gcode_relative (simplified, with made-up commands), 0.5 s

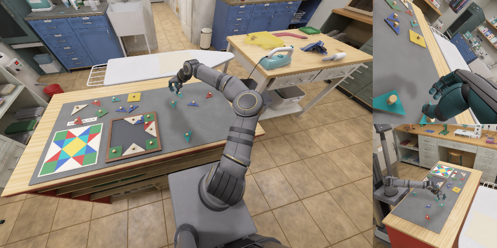R 615 59 67, 1 1 -100, 79 61 2, 21, tips 13 23 104, 18 57 105, 4 56 105. Base. Head -14 54. Camera 10 140 575, 56 -14 -81, -25 -97 0

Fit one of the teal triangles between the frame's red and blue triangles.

G91 G1 X9.9 Y-15.9 Z-2.4 A0.1 B-0.3 C3.6 S21.2
